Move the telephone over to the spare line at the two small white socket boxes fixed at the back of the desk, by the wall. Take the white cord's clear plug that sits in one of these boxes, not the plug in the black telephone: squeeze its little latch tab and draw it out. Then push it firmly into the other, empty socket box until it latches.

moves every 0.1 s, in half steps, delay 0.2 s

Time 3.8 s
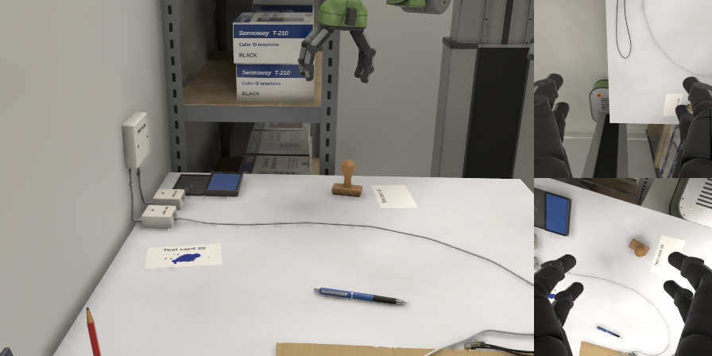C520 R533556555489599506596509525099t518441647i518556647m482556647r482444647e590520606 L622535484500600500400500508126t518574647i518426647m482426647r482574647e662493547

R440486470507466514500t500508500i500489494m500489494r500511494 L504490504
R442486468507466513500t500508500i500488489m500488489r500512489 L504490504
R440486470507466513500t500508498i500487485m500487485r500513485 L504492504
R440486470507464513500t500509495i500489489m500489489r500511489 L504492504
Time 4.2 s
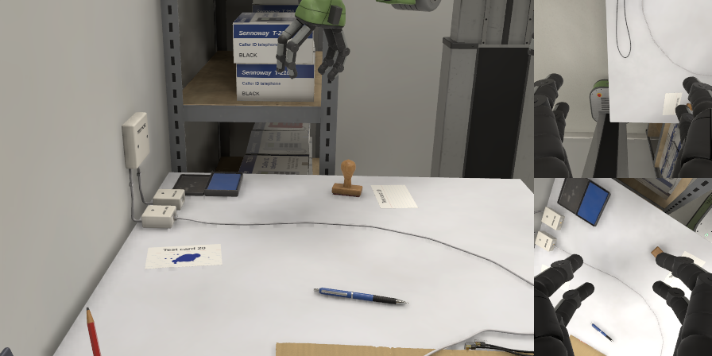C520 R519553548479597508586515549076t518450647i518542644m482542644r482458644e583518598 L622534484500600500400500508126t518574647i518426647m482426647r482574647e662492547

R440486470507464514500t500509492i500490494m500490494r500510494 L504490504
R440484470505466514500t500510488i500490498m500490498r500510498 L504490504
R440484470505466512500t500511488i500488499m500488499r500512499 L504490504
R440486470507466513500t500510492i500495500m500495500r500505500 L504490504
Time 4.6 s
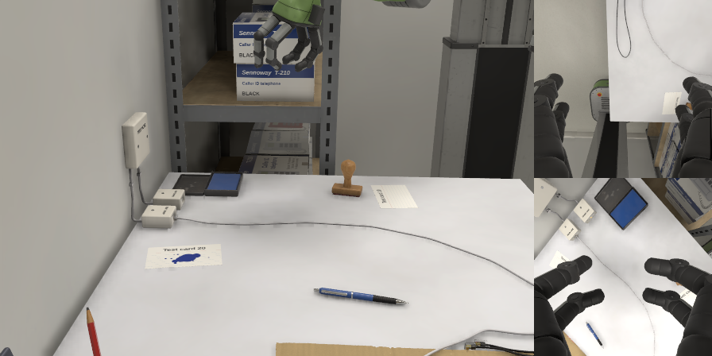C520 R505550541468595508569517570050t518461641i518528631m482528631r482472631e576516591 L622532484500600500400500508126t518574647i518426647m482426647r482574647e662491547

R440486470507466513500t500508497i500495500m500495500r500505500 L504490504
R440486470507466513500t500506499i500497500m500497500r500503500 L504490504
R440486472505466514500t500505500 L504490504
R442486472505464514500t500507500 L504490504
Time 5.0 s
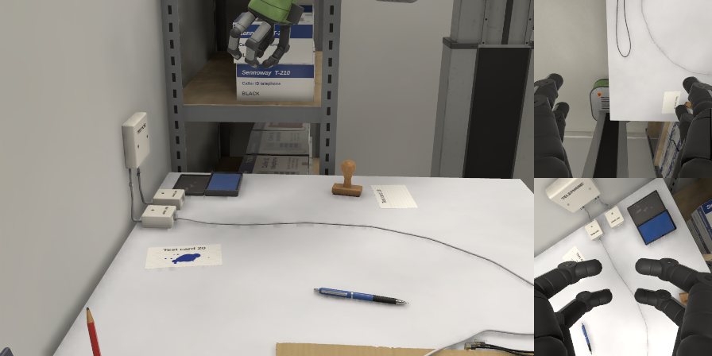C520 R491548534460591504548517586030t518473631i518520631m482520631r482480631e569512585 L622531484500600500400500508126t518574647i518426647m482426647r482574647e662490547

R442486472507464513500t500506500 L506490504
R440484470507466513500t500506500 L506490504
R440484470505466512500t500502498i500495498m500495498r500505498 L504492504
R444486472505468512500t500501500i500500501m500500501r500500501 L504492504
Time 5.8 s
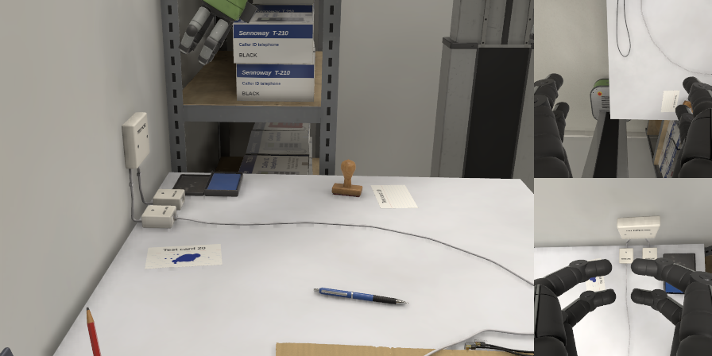C520 R467543522447585493504511599018t518482631i518516631m482516631r482483631e557504578 L622528483500600500400500508126t518574647i518426647m482426647r482574647e662488547

hold
hold
R504498502 L504498506
R506496502 L507496509
L507496509
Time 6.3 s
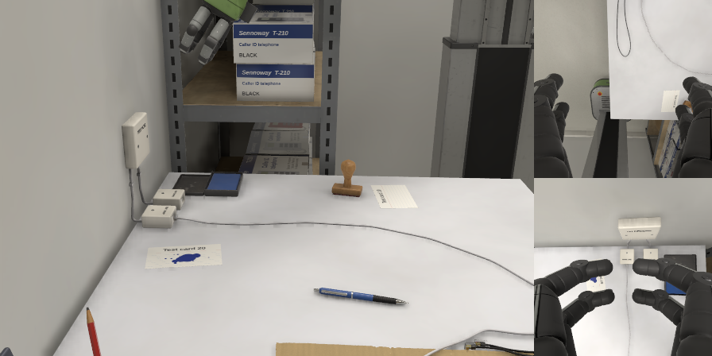C520 R468543522447584492503512599018t518483631i518517630m482517630r482483630e557505579 L622528484500600500400500508126t518574647i518426647m482426647r482574647e662488547

R504496504
hold
hold
hold
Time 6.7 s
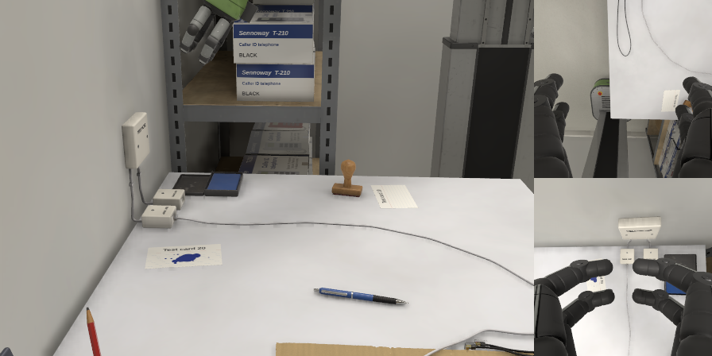C520 R468543522447584492503512599018t518483630i518517630m482517630r482483630e558505579 L623528484500600500400500508126t518574647i518426647m482426647r482574647e662488547

R504502502 L504502504
R504510502e498508498 L504512504e500514498
R504520502e498520496 L504522506e498524498
R502530502e498530496 L504530504e500530498
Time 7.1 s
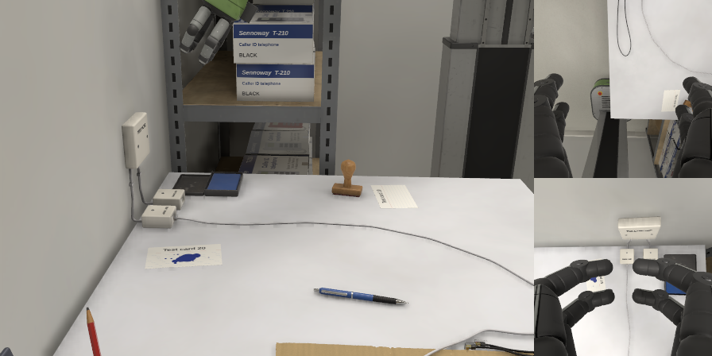C520 R468543522447584492503512599018t518483630i518517630m482517630r482483630e558505579 L623528484500600500400500508126t518574647i518426647m482426647r482574647e662488547

R502536502e498534498 L504536504e500536498
R502544502e498540498 L504544504e500542500
R502546502e498542498 L504546504e500544500
R504542502e498542498 L504544504e500544498
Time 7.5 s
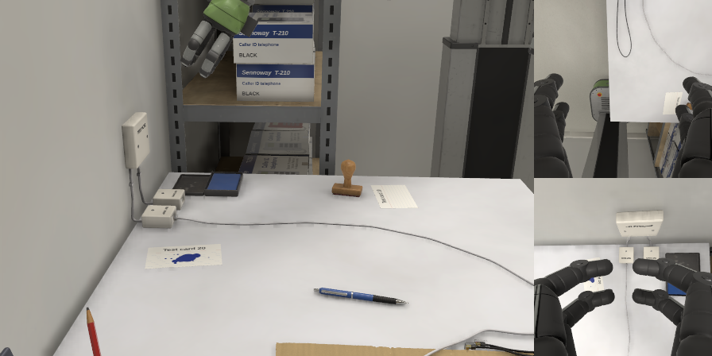C520 R468550522447584492503512599018t518483630i518517630m482517630r482483630e558511579 L623535484500600500400500508126t518574647i518426647m482426647r482574647e662496547

R504542504e498544498 L504544504e500542498
R504540504e498542498 L506542504e500540500
R502536502e498538496 L506536504e500536498
R502536502e498536496 L504536504e500538498
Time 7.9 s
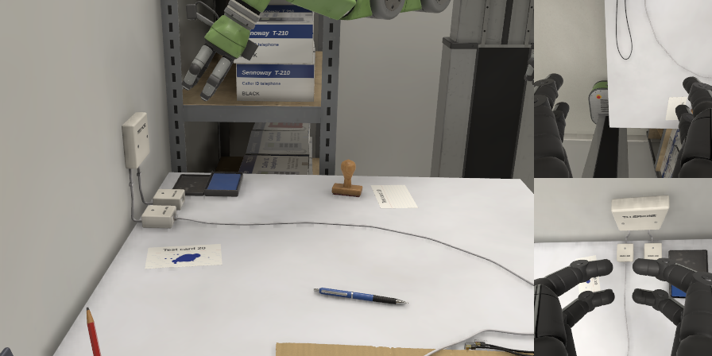C520 R468560522447584492503512599018t518483630i518517630m482517630r482483630e558521579 L623545484500600500400500508126t518574647i518426647m482426647r482574647e662506547

R502536502e498538496 L504536504e498538498
R504538502e498540498 L504540504e498538498
R504536502e498538498 L504538504e500536498
R502536502e498536498 L504536504e500536500
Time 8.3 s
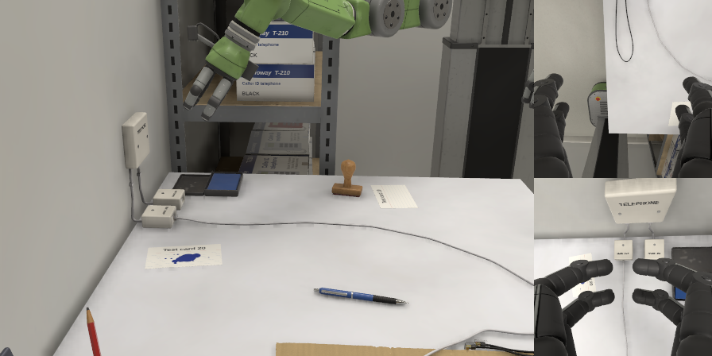C520 R468569522447584492503512599018t518483630i518517630m482517630r482483630e558530579 L623554484500600500400500508126t518574647i518426647m482426647r482574647e662515547

R502534502e498536496 L504534504e498536498
R502538502e498538498 L504538504e498538498
R502536502e498538498 L504538504e498538498
R504538502e498538498 L504538504e500538498
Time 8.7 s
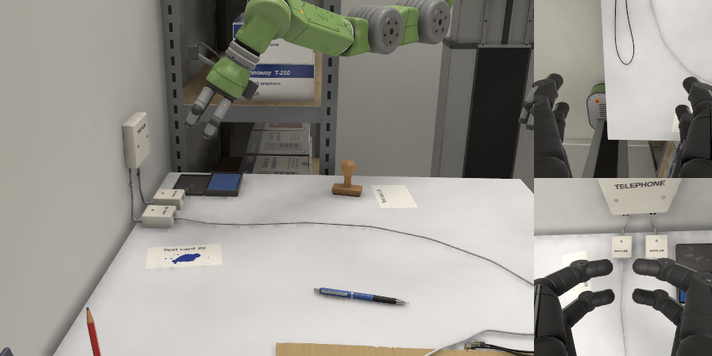C520 R468578522447584492503512599018t518483630i518517630m482517630r482483630e558539579 L623563484500600500400500508126t518574647i518426647m482426647r482574647e662523547

R504534502e498536498 L504536504e500536498
R502532502e498534498 L504532504e498534498
R502536502e498536498 L502536504e498536498
R502538502e498538498 L502538504e500536498
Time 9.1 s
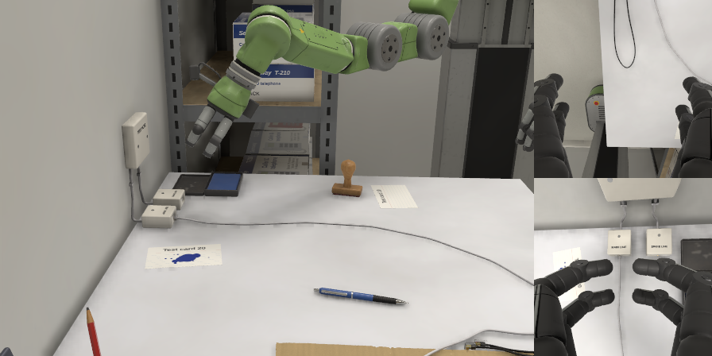C520 R468587522447584492503512599018t518483630i518517630m482517630r482483630e558547579 L623572484500600500400500508126t518574647i518426647m482426647r482574647e662532547

R502534502e498536498 L504536504e500534500
R502530502e498532498 L504532502e500532498
R504532502e498534498 L504534502e500534498
R504536502e498538498 L504534504e500536498
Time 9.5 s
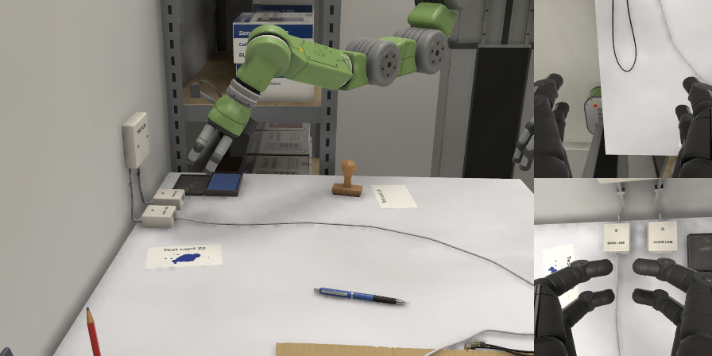C520 R468595522447584492503512599018t518483630i518517630m482517630r482483630e558555579 L623580484500600500400500508126t518574647i518426647m482426647r482574647e662540547

R502534502e498536498 L504534504e500536500
R502528502e498532498 L504528504e500530498
R502518502e498526496 L504520504e498524498
R502508502e498516496 L504510504e498514496
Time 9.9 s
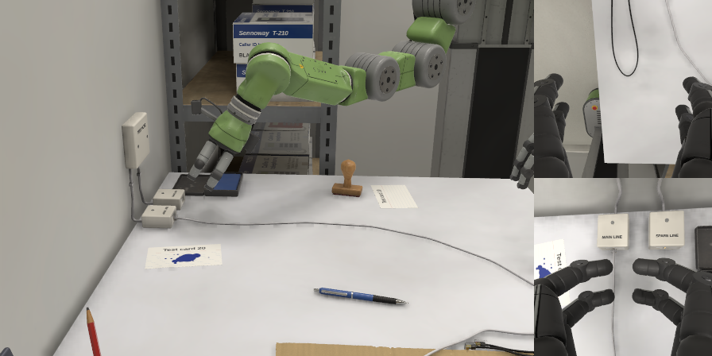C520 R468603522447584492503512599018t518483630i518517630m482517630r482483630e558563579 L623588484500600500400500508126t518574647i518426647m482426647r482574647e662548547

Le498504496
hold
hold
hold
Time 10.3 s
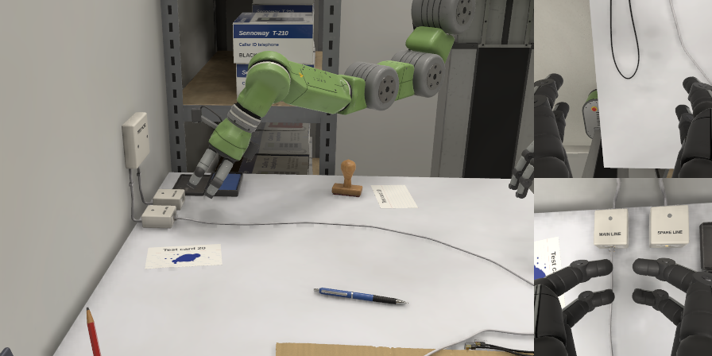C520 R468605522447584492503512599018t518483630i518517630m482517630r482483630e557567579 L623591484500600500400500508126t518574647i518426647m482426647r482574647e662552547

R491516489498498496500
R477534478496498494500
R470540476495498492500
R473538478495496492500
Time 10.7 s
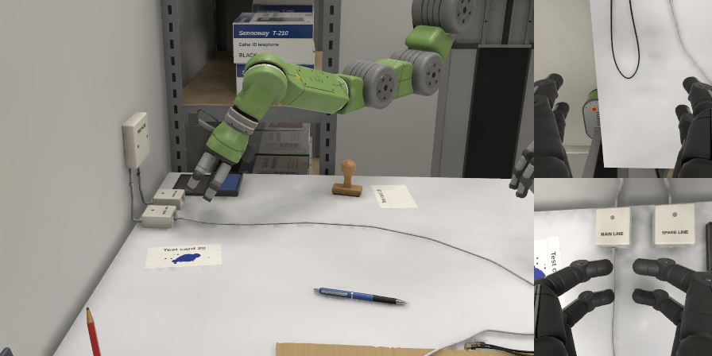C520 R466608520449585491503513599018t518483630i518517630m482517630r482483630e556567578 L623591484500600500400500508126t518574647i518426647m482426647r482574647e662552547

R485526487
R496516498
R502510502
R504510502498500500500 L504498504
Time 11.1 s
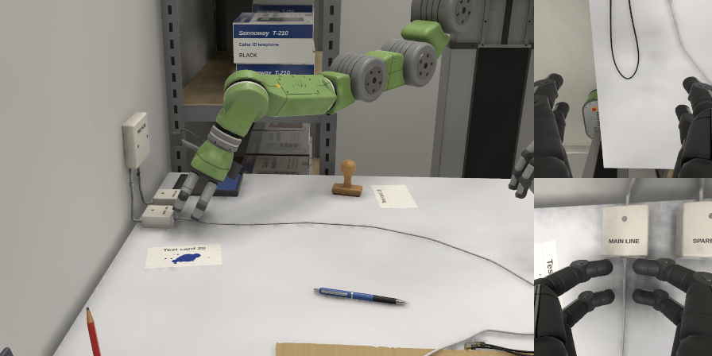C520 R461616516453587488502515599018t518483630i518517630m482517630r482483630e550562574 L623591484500600500400500508126t518574647i518426647m482426647r482574647e662552547

R504506502
hold
hold
hold
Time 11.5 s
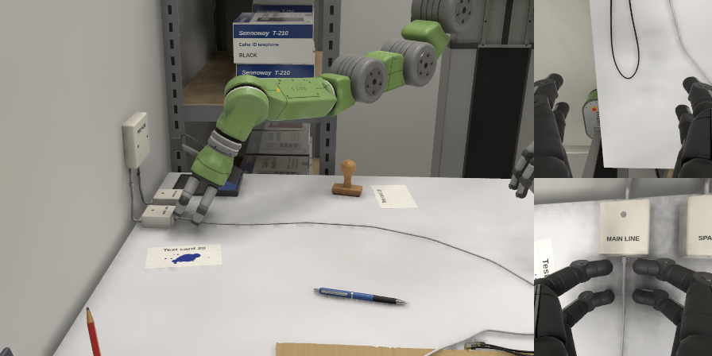C520 R461618516453587487502515599018t518483630i518517630m482517630r482483630e550562575 L623591484500600500400500508126t518574647i518426647m482426647r482574647e662552547

Rt500505500i500495500m500496500r500505500
hold
Rm500496500
Rt500503500i500495500m500495500r500505500
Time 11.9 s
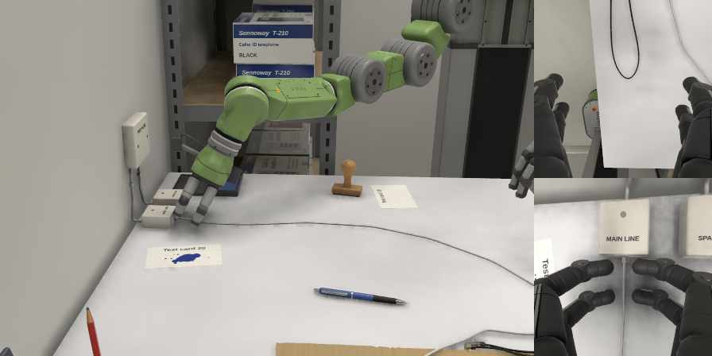C520 R461618516453587487502515599014t518485631i518516630m482516630r482484630e550563575 L623591484500600500400500508126t518574647i518426647m482426647r482574647e662552547

Rt500503500i500495500r500505500
Rt500503500i500495500m500496500r500505500
Rt500503500i500495500m500495500r500505500
Rt500504500i500495500r500505500
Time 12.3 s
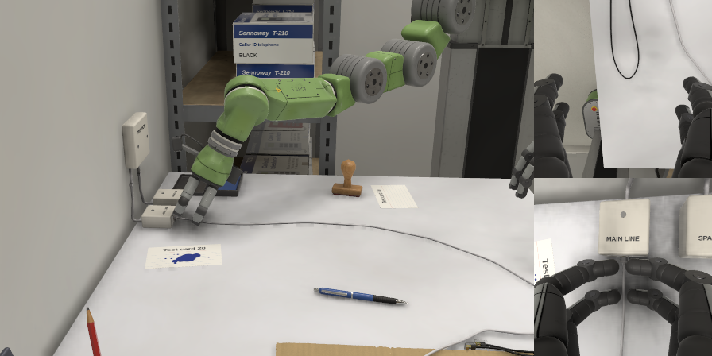C520 R461618516453587487502515599004t518490631i518510630m482511630r482490630e550563575 L623591484500600500400500508126t518574647i518426647m482426647r482574647e662552547

Rt500504500m500495500
Rt500504500i500495500m500495500r500505500
Rt500505500i500494500m500495500r500506500
Rt500505499i500494499m500494499
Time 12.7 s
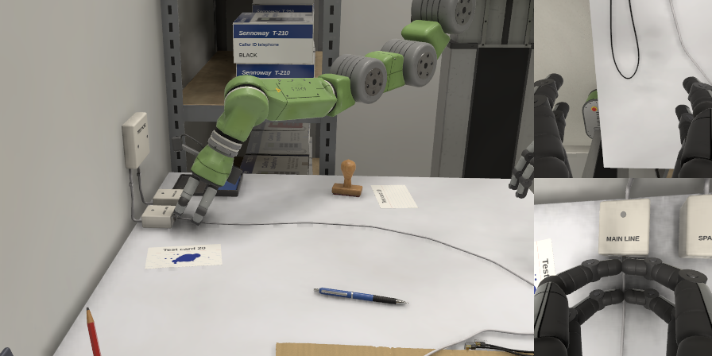C520 R461618516453587487502515599000t518493631i518506631m482508631r482494631e550563575 L623591484500600500400500508126t518574647i518426647m482426647r482574647e662552547

Rt500506498m500498498r500502498
R500498504t500504496i500493495m500493495r500507495
Rt500510492i500484488m500484489r500516488
Rt500516486i500475479m500475481r500525480
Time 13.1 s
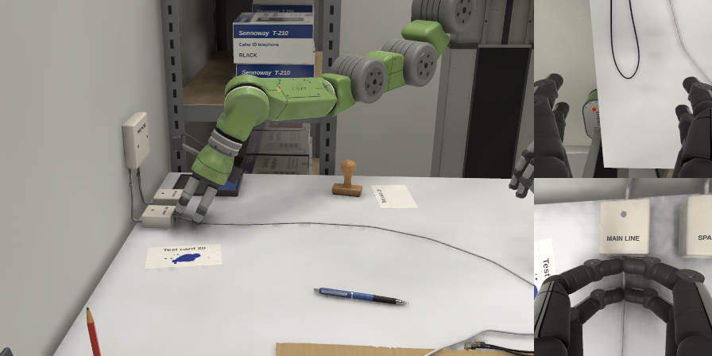C520 R462618516453587487502515599000t518494633i518506633m482507632r482494633e550563575 L623591484500600500400500508126t518574647i518426647m482426647r482574647e662552547

R502496502500500496500t500520483i500470473m500470474r500531473
R502498502499498488500t500520483
R502502502499496480500
R502502502500496476500t500519484r500530473e459438487 Le498496498
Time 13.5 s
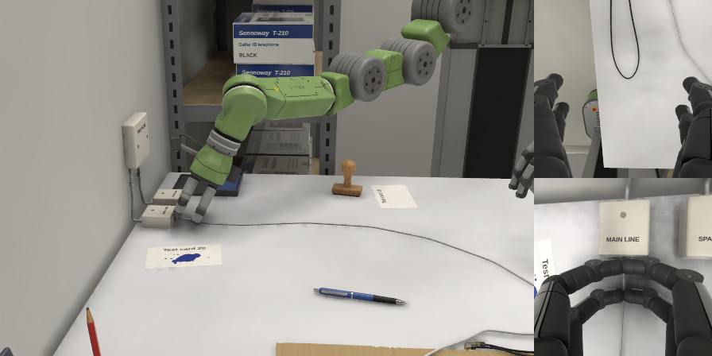C520 R461618516455589487502515599000t518495631i518505631m482507632r482495632e549562574 L623591484500600500400500508126t518574647i518426647m482426647r482574647e662552547

R502504504499498482500
R504510504i500471475
R506512504
R506512502500498498500
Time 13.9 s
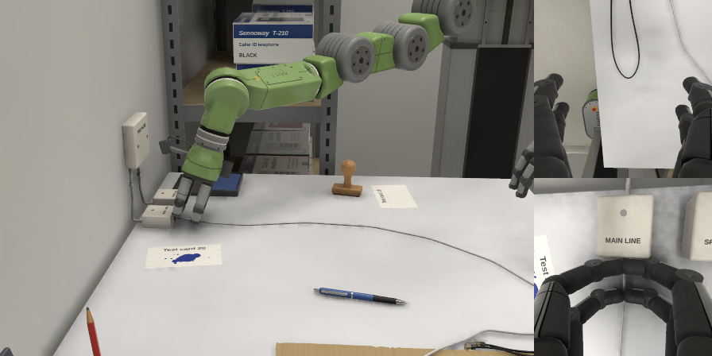C520 R461618516468594486502516599000t518496630i518505631m482507632r482495632e542551572 L623590485500600500400500508126t518574647i518426647m482426647r482574647e662552547

R508512503t500519485
R510510503500500498500
hold
R512510503
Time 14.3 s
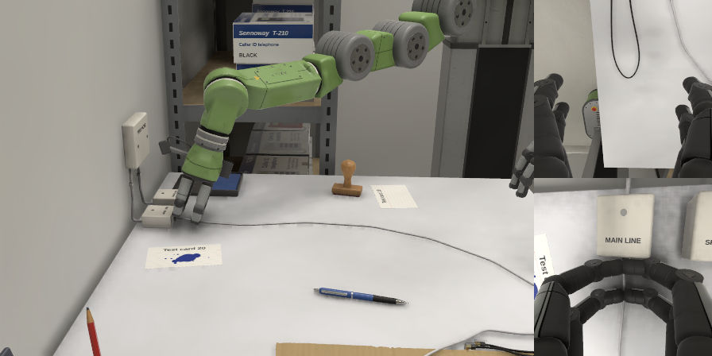C520 R461618516468594486502516599000t518496630i518505631m482507632r482495632e542550572 L623590485500600500400500508126t518574647i518426647m482426647r482574647e662551547

hold
hold
R508508503
hold
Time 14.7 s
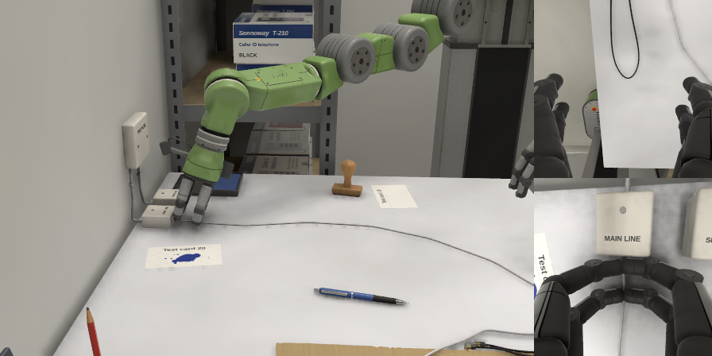C520 R462619516468594486502516599000t518496630i518505631m482507632r482495632e542552573 L623591485500600500400500508126t518574647i518426647m482426647r482574647e662551547

R506504502500500504500
R506496502501502512500
R508494503501504522500
R510492503500504530500
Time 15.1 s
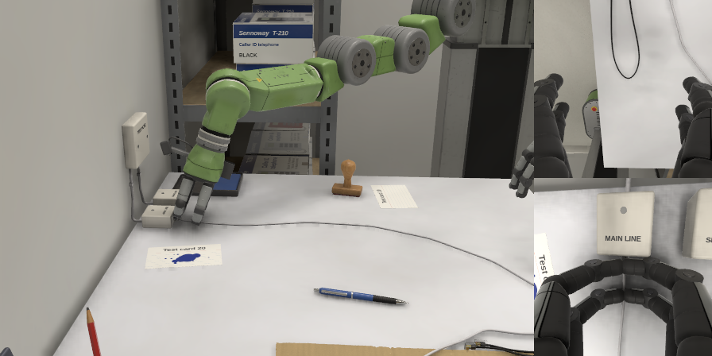C520 R462618516466593486502516599000t518496630i518505631m482507632r482495632e543553573 L623591484500600500400500508126t518574647i518426647m482426647r482574647e662551547

R510492505500504526500
hold
hold
hold
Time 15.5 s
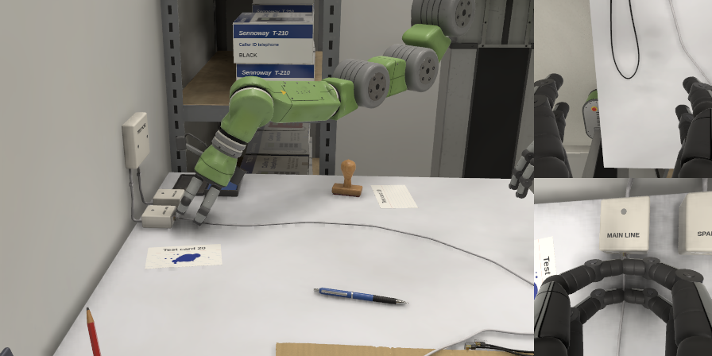C520 R463617516450586487502516599000t518496630i518505631m482507632r482495632e552565575 L623591484500600500400500508126t518574647i518426647m482426647r482574647e662551547

hold
hold
hold
R502496504
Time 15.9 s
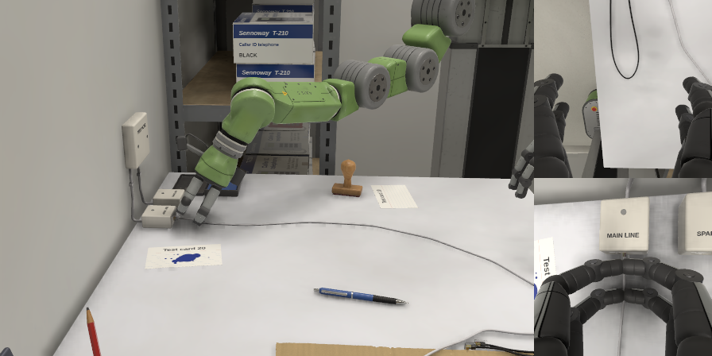C520 R462617516450586488502516599000t518496630i518505631m482507632r482495632e552566575 L623591484500600500400500508126t518574647i518426647m482426647r482574647e662551547

hold
hold
hold
hold
hold
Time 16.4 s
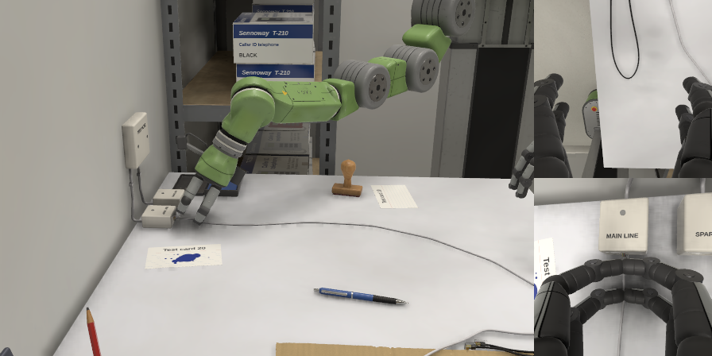C520 R462617516450586488502516599000t518496630i518505631m482507632r482495632e552566575 L623591484500600500400500508126t518574647i518426647m482426647r482574647e662551547

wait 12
Rt500518485i500472476m500471475r500529474
Rt500510491i500482485m500481484r500519484
Rt500496498i500501496m500499495r500500495
Rt500488501i500512499m500510498r500489498
Rt500488502i500513500m500511499r500487499
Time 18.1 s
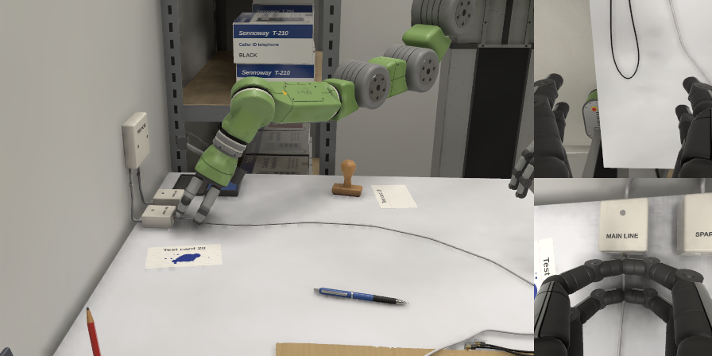C520 R462617516450586488502516599000t518495630i518505631m482507632r482495632e552566575 L623591484500600500400500508126t518574647i518426647m482426647r482574647e662551547

Rt500492501m500512501r500487501
Rt500497500m500505501r500494501
hold
Rr500501500
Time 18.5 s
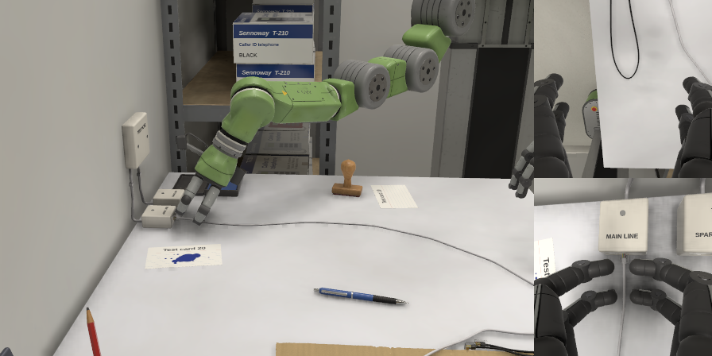C520 R462617516450586488502516599016t518483631i518516630m482516630r482484630e552566575 L623591484500600500400500508126t518574647i518426647m482426647r482574647e662551547

hold
R502496502502500504500
R498494502507504513500
R492494501513506521500
R490494499514506525500
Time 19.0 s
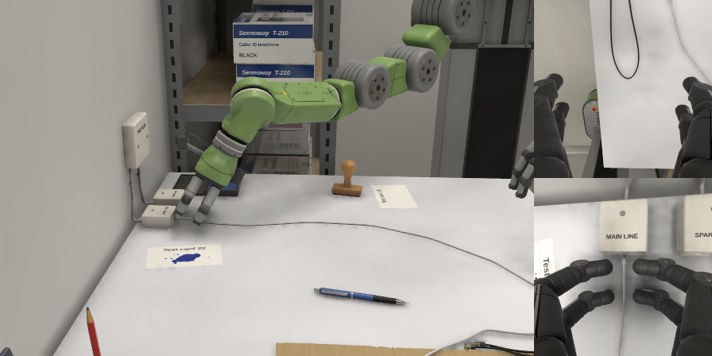C520 R462617516449585488502515599019t518483631i518517630m482518630r482482630e552566575 L623591484500600500400500508126t518574647i518426647m482426647r482574647e662551547

R490494501514508525500
R490494501514508525500
R490494501513506523500
R488496501507502514500
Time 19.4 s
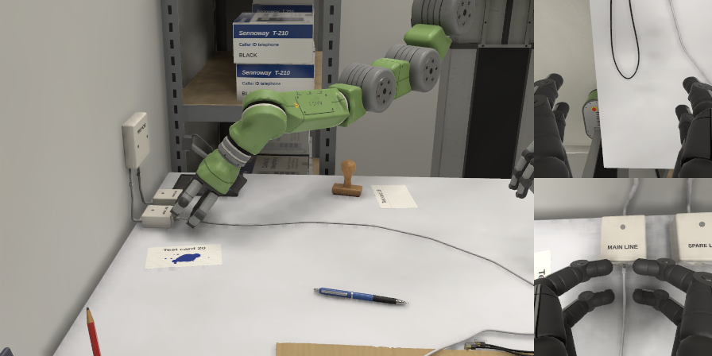C520 R459616516435576499505506600019t518483631i518517630m482518630r482483630e555567572 L623591484500600500400500508126t518574647i518426647m482426647r482574647e662551547

R486498503503500508500
R484496505
R488498505500500502500
R494498506
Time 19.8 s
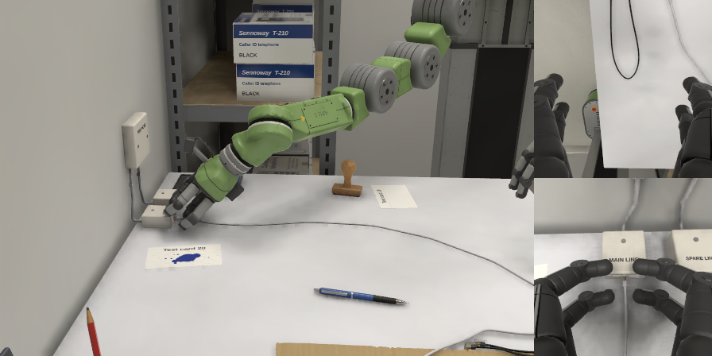C520 R456616516427568506507500600019t518483631i518517630m482518630r482483630e555566569 L623591484500600500400500508126t518574647i518426647m482426647r482574647e662551547

hold
hold
hold
R504496502
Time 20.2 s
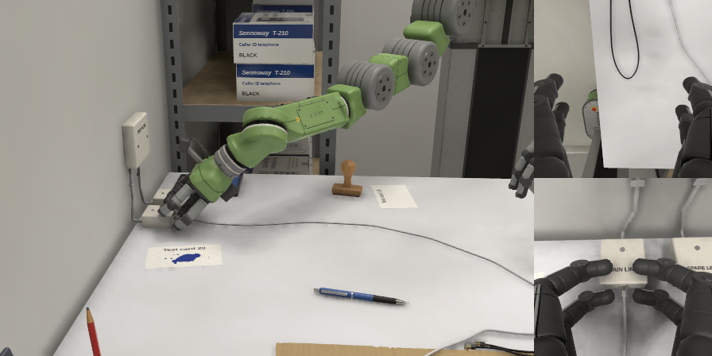C520 R453616517426568506507500600019t518483631i518517630m482518630r482483630e553565569 L623591484500600500400500508126t518574647i518426647m482426647r482574647e662551547

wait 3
Rt500504500i500496500m500497500r500504500
Rt500505500i500495500m500495500r500505500
hold
Rt500503500i500495500m500495500r500505500
Rt500503500i500495500m500495500r500505500
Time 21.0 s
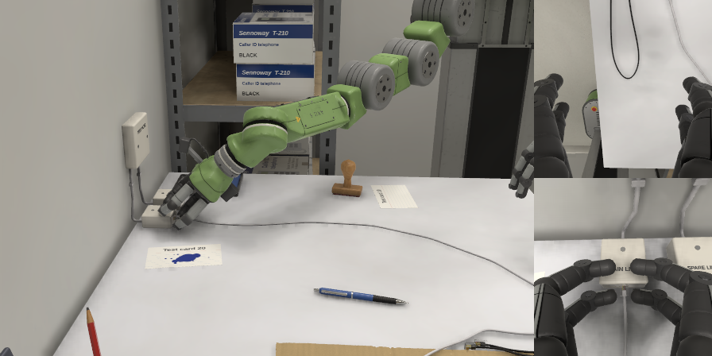C520 R453616517427568506507500600011t518487631i518514630m482515630r482486630e553565569 L623591484500600500400500508126t518574647i518426647m482426647r482574647e662551547

Rt500503500i500495500r500505500
Rt500503500i500495500m500501500r500500501
Rt500504500i500495500r500499500
R502496504t500504500i500496500
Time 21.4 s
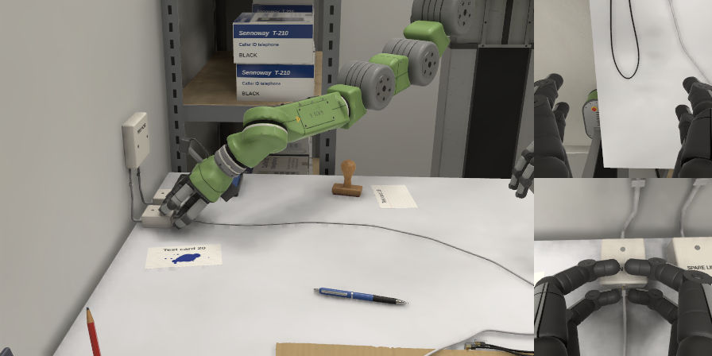C520 R453616517427568506507500600003t518490631i518509630m482512631r482489631e553565569 L623591484500600500400500508126t518574647i518426647m482426647r482574647e662551547

Rt500504500r500500499
Rt500501498i500497498m500496498r500505498
Rt500500498
Rt500501498i500496497m500495498r500505498
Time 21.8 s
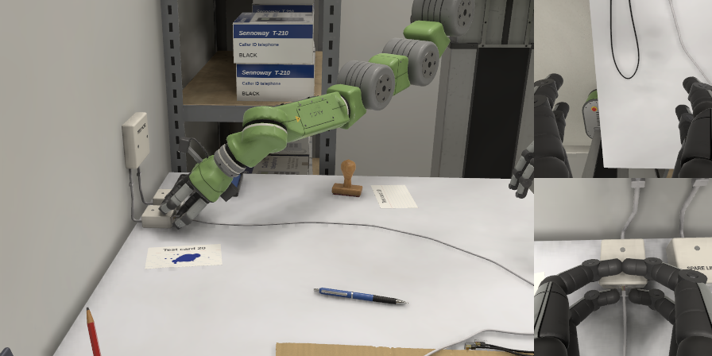C520 R453616517427568506507500600000t518493631i518506631m482513631r482488631e553565569 L623591484500600500400500508126t518574647i518426647m482426647r482574647e662551547

Rm500496499
R502496504i500497499
hold
hold
R506496502
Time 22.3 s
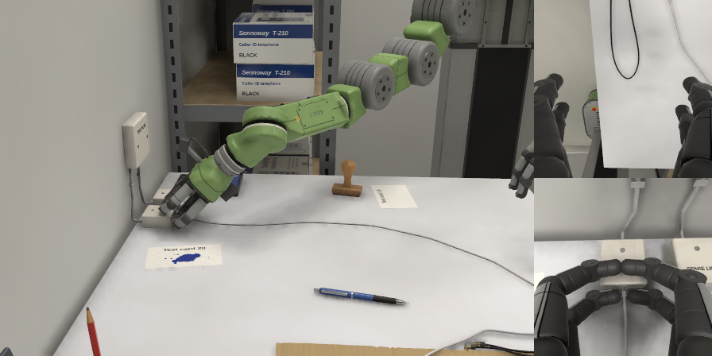C520 R453616517427568506507500600000t518493630i518505630m482512630r482490631e553565569 L623591484500600500400500508126t518574647i518426647m482426647r482574647e662551547

R510494503
R514496503
R514496503
hold
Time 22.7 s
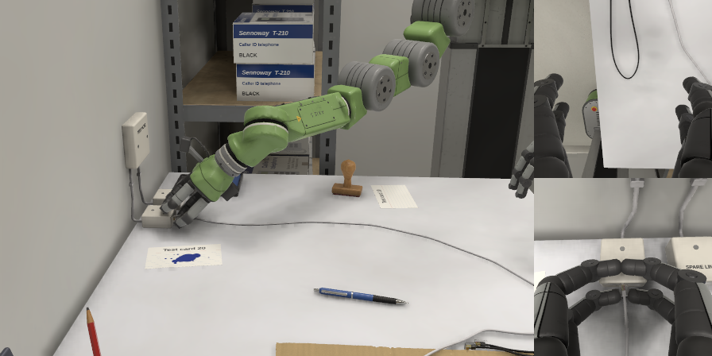C520 R454616517427568506507500600000t518493630i518505630m482512631r482490631e554565569 L623591484500600500400500508126t518574647i518426647m482426647r482574647e662551547

hold
hold
R502498502
Re496488494 L504490504e500492498
R504498502t500501499e496480494 L504480504e500482498
